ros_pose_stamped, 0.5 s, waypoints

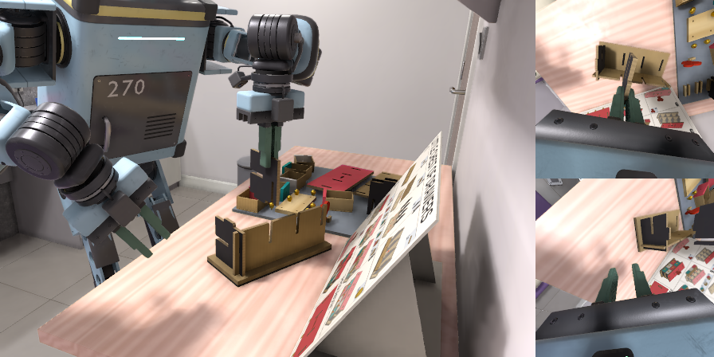R 529 -251 125, 5 57 -82, 8 81 57, 26. L 545 -18 210, 0 0 -100, 21 98 0, 5. Base. Camera 1037 -539 426, -65 68 -33, 72 70 3
right_pose: {position: {x: 0.5287, y: -0.2508, z: 0.1253}, orientation: {x: 0.046, y: 0.952, z: 0.301, w: 0.013}}
right_gripper: {position: 0.0264}
left_pose: {position: {x: 0.5454, y: -0.0185, z: 0.2100}, orientation: {x: 0.107, y: 0.994, z: -0.001, w: 0.000}}
left_gripper: {position: 0.0051}
base: {forward: 0.0000, left: 0.0000, turn_left: 0.000}

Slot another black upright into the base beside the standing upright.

right_pose: {position: {x: 0.5289, y: -0.2510, z: 0.1255}, orientation: {x: 0.046, y: 0.953, z: 0.301, w: 0.013}}
left_pose: {position: {x: 0.5434, y: -0.0264, z: 0.1435}, orientation: {x: 0.069, y: 0.998, z: 0.000, w: 0.002}}
left_gripper: {position: 0.0003}
base: {forward: -0.0001, left: -0.0001, turn_left: 0.000}
